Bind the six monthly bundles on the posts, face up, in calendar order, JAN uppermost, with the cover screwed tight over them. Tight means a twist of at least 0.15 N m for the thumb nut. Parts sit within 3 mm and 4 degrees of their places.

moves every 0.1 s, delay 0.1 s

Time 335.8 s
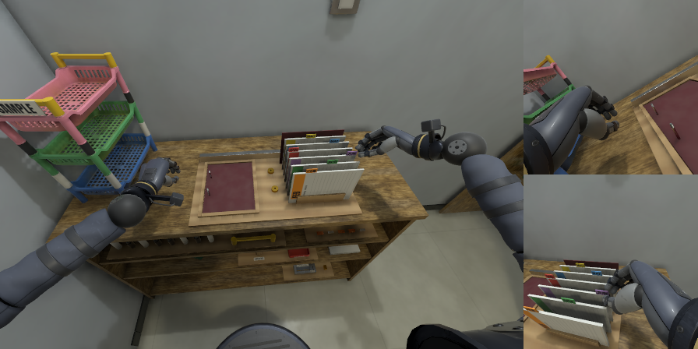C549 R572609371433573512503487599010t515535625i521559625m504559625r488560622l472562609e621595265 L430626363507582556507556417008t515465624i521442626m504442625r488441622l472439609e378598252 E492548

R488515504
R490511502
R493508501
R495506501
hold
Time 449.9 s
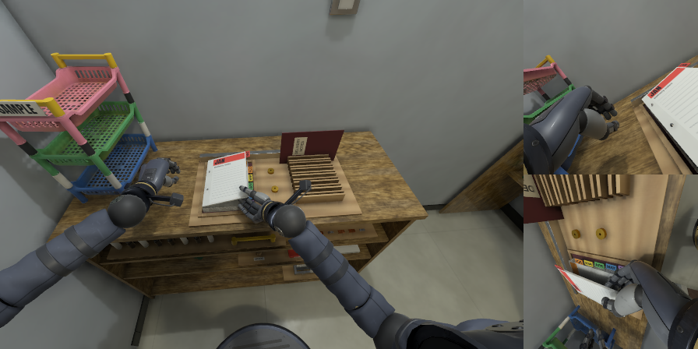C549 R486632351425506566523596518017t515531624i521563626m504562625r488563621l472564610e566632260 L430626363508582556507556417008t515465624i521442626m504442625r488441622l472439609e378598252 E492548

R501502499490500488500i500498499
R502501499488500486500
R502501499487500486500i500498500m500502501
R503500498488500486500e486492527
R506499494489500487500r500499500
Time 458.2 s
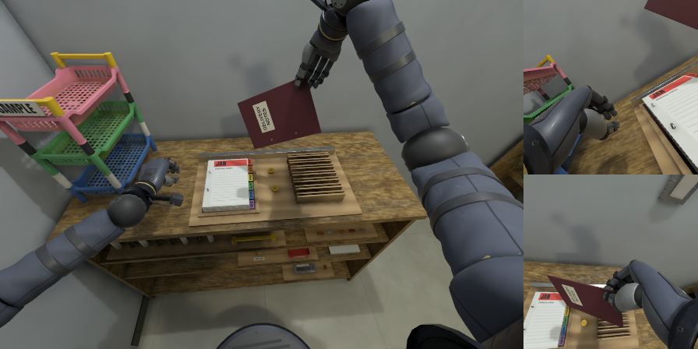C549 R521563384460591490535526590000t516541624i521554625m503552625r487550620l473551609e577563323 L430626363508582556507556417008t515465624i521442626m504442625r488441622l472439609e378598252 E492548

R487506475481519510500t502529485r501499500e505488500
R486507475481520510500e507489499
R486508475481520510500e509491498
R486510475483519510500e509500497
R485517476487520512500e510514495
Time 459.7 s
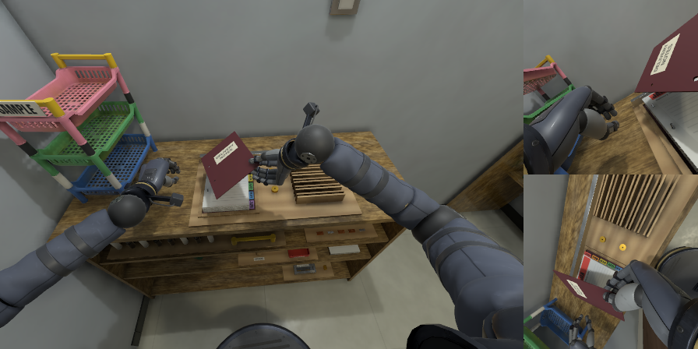C549 R492608353415530543541589520000t516541624i521554625m503552625r488550621l473551609e583610295 L430626363508582556507556417008t515465624i521442626m504442625r488441622l472439609e378598252 E492548

R484536489504518512500e453560432
R488530490504515509500e460542440
R492521493503511506500t501530484r499500500e471525456
R496512497502506503500e483512475
R499505500
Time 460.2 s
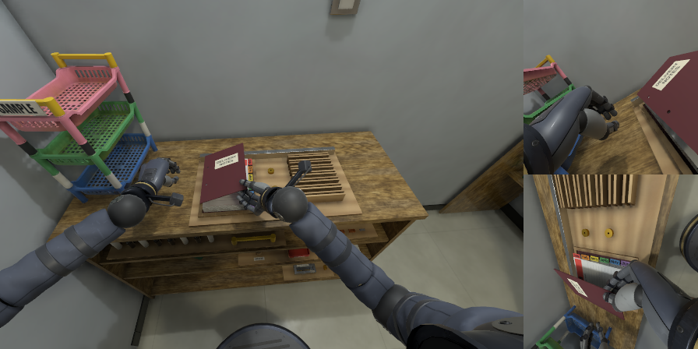C549 R485622349425512565530594516000t516541624i521554625m503552625r488550621l473551609e566630269 L430626363508582556507556417008t515465624i521442626m504442625r488441622l472439609e378598252 E492548

R500501500500501500500
hold
hold
hold
R500501500
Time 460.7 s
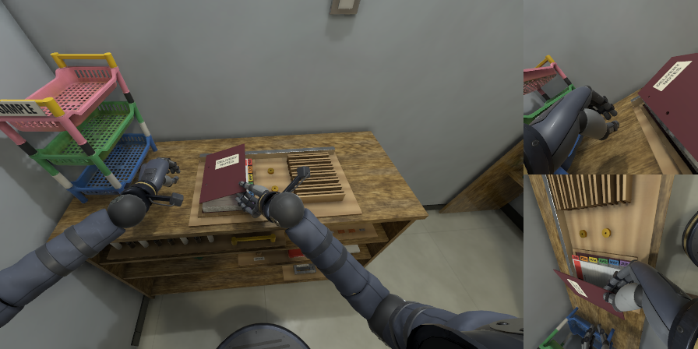C549 R485623349426512566530594516000t516541624i521554625m503552625r487551621l473551609e565630268 L430626363508582556507556417008t515465624i521442626m504442625r488441622l472439609e378598252 E492548

R500503501501500501500
R500505501501500502500
R500508500500500502500
R500510500500500503500
R499509501
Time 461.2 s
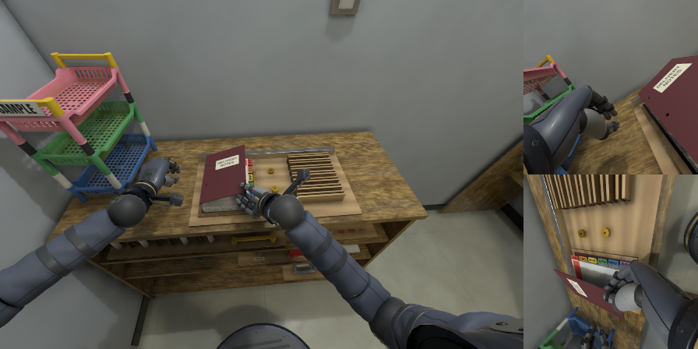C549 R485626350426510566528595516000t516541624i521554625m503552625r487551621l473551609e566631266 L430626363508582556507556417008t515465624i521442626m504442625r488441622l472439609e378598252 E492548

R500507501501500502500
R500503500
hold
hold
hold
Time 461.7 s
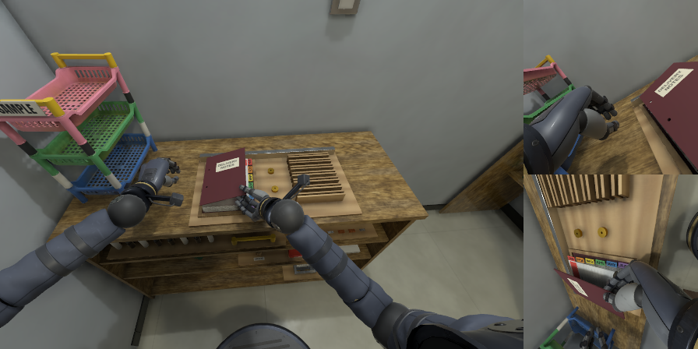C549 R485628350425508566525595517000t516541624i521553625m503552625r487551621l473551609e567631264 L430626363508582556507556417008t515465624i521442626m504442625r488441622l472439609e378598252 E492548

hold
hold
hold
R500500500
R500501500
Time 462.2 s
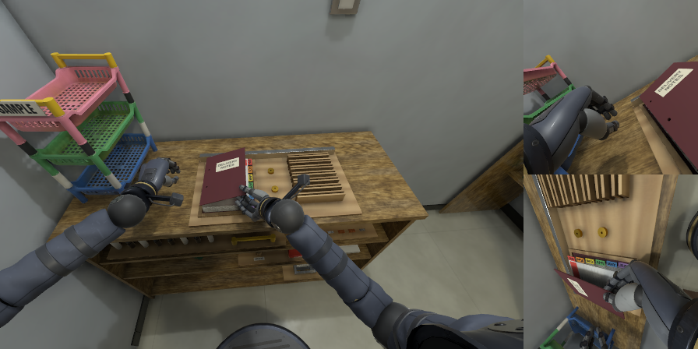C549 R485628350425508566525595517000t516541624i521553625m503552625r487551621l473551609e567631264 L430626363508582556507556417008t515465624i521442626m504442625r488441622l472439609e378598252 E492548

R500502500501500501500e497502494
R500503500e495503490
R501503500501500501500e494503490
R501504500501500501500e495503490
R500506500
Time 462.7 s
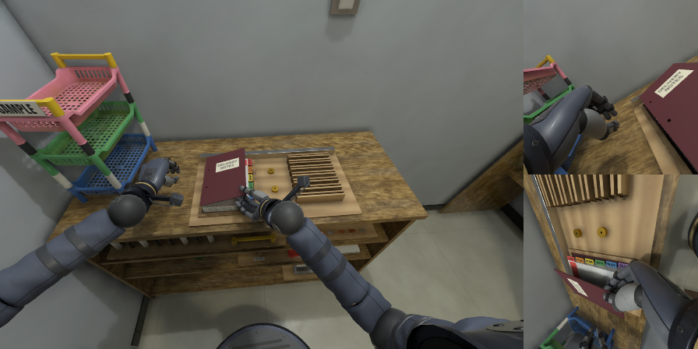C549 R485629350425506566524595518000t516541624i521553625m503552625r487551621l473551609e564632260 L430626363508582556507556417008t515465624i521442626m504442625r488441622l472439609e378598252 E492548

R500506500
R500504500
R500503500
hold
hold
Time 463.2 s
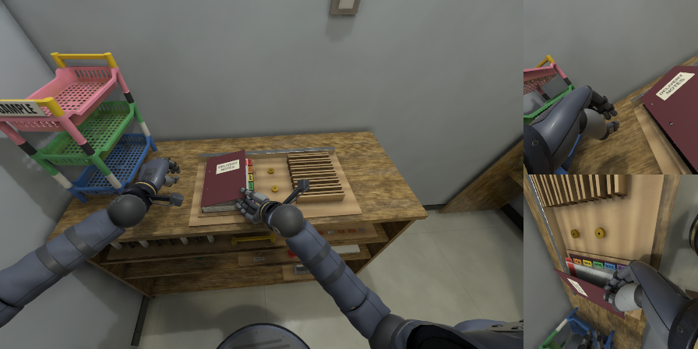C549 R485632350425506566524595518000t516541624i521553625m503552625r487551621l473551609e564633259 L430626363508582556507556417008t515465624i521442626m504442625r488441622l472439609e378598252 E492548

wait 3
Rt500516493i499490496m501496498
Rt501500500i500499500m500499500
Rt500499500i500502500m500502500r500502500l500502500
Rt500498500i500503500m500503500r500503500l500503500
Rt500498500i500504500m500505500r500505500l500505500
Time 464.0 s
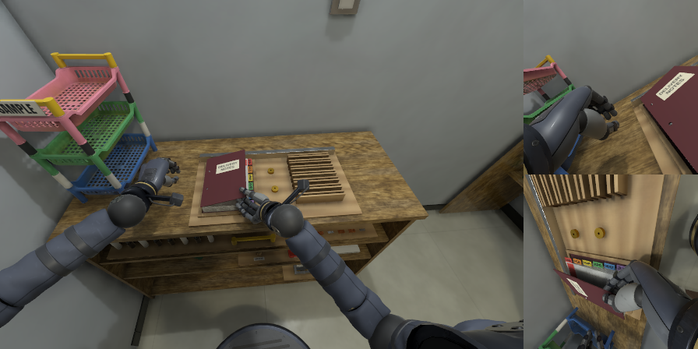C549 R485632350425506566524595518002t516537624i522556625m504553624r487553621l473553609e564633259 L430626363508582556507556417008t515465624i521442626m504442625r488441622l472439609e378598252 E492548

Rt499494500i500507500m500509500r500509500l500508500
Ri500507500m500511501r500509501
Ri500504500m500512501l500507500
Rm500511502l500506500
R500503500m500510502
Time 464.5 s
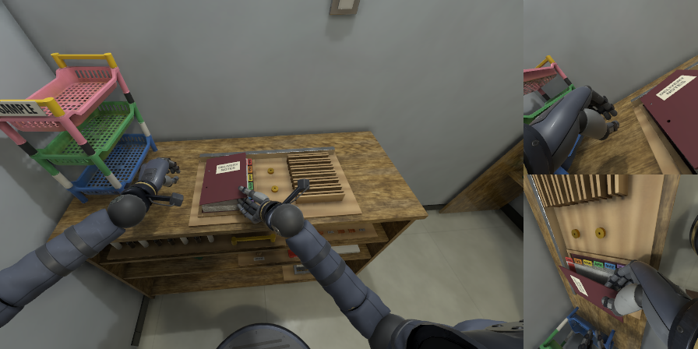C549 R485631350425506566524595519015t515532624i522563625m504560623r487562622l473562609e564633260 L430626363507582557507556418008t515465624i521442626m504442625r488441622l472439609e378598252 E492548

Rm500510502
Rm500509503
R500504500499500499500i499499500m500509503
R500504500497500498500m499509503
R500503499495500495500
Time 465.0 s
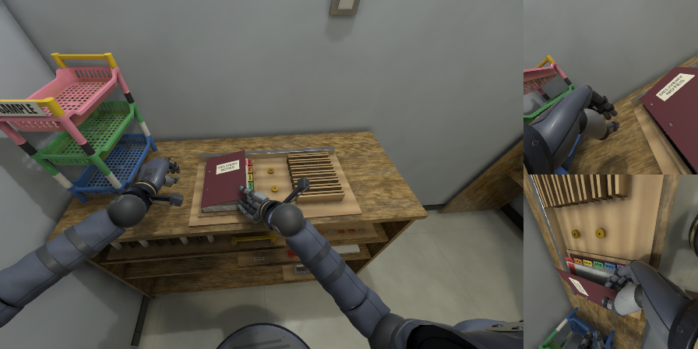C549 R485631350425508566525595517016t515532624i521563625m505563625r487562622l473565609e564632260 L430626363508582557507556418008t515465624i521442626m504442625r488441622l472439609e378598252 E492548

R501503499493500492500
R501503498490500489500
R502502498488500487500
R503501497487500487500m499505502
R504501495488500487500i500499500e488493523
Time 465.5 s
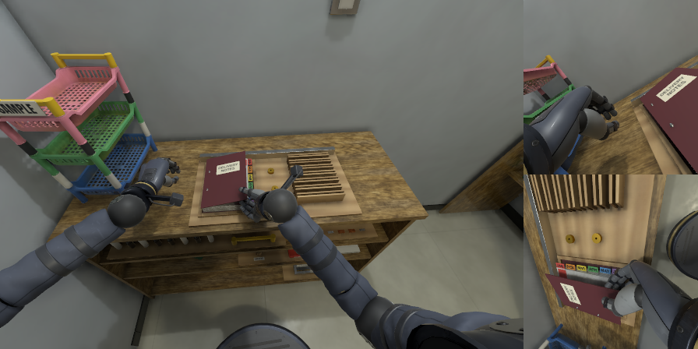C549 R486632349430534562544590501018t515532624i521562625m504566626r487562622l473565609e557630269 L430626363508582556507556417008t515465624i521442626m504442625r488441622l472439609e378598252 E492548

R507500493490500489500m499503501e494494518
R512497491493500492500m499500500
R516493490498498495500m500495498
R520491492502495497500m501494498
R523489497505491498500i500501500m501495499
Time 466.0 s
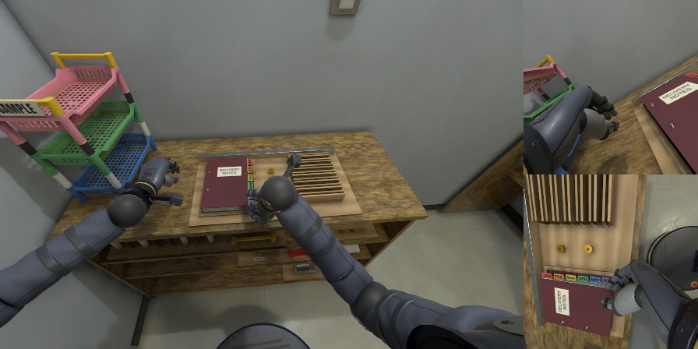C549 R494631344433549556556583495017t515532624i521562625m503565626r487562622l473565609e560629274 L430626363508582556507556417008t515465624i521442626m504442625r488441622l472439609e378598252 E492548

R524486504508488498500e525498495
R523485508510486498500m500499500e523498494
R520486509510486498500
R515489509508489498500
R511492507506493499500
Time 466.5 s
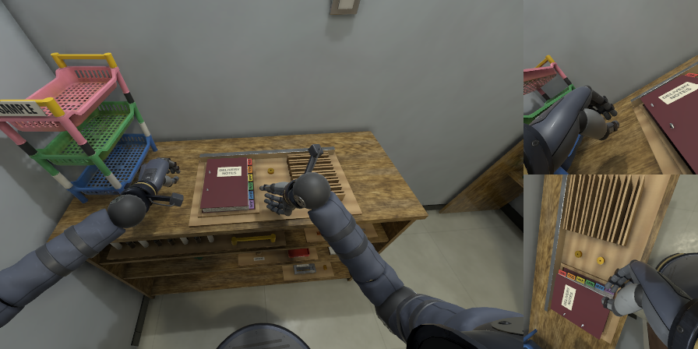C549 R504624348423543547557579520016t515532624i521563625m504562626r487562622l473565609e572627272 L430626363508582556507556417008t515465624i521442626m504442625r488441622l472439609e378598252 E492548

R506495504503495499500
R502498501
hold
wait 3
Rt500499500i500502501
Rt500490502i500513503m500493494r501496497l500499500
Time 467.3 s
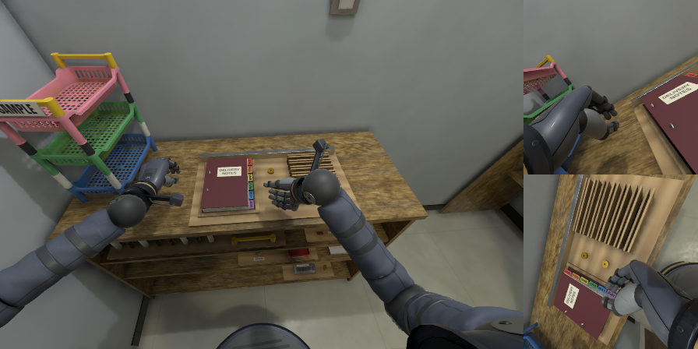C549 R506623348421543545557578525016t515531624i521563625m504562625r487562622l473565609e575626273 L430626363508582556507556417008t515465624i521442626m504442625r488441622l472439609e378598252 E492548

Rt499474502i497528502m501481476r502482484l503488494
Rt500465500i495535499m502481459r503476464l506477479
Rt500466497i495530496m502491459r502482456l506476461
Rr501495466l502488461
Rm501501490r500501483l500498476
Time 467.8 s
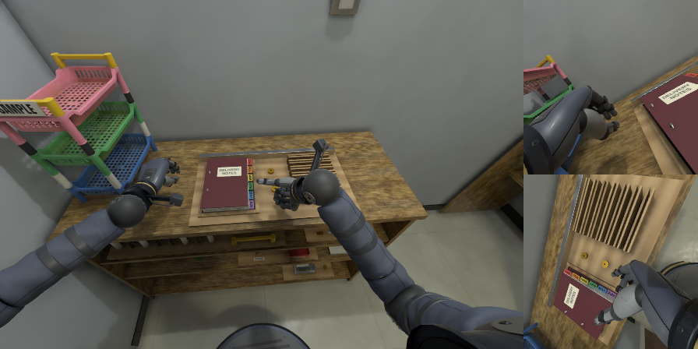C549 R506623348421543545557578525068t515491624i516604624m506544578r490538575l479538572e575626273 L430626363508582556507556417008t515465624i521442626m504442625r488441622l472439609e378598252 E492548

Rm500500496r500503492l500500491
Rr500501496l500500495
Rr500500498l501500498
Rr500500498l501500498
R500500501501499499500t500513501i499492501l500500499 L500500497
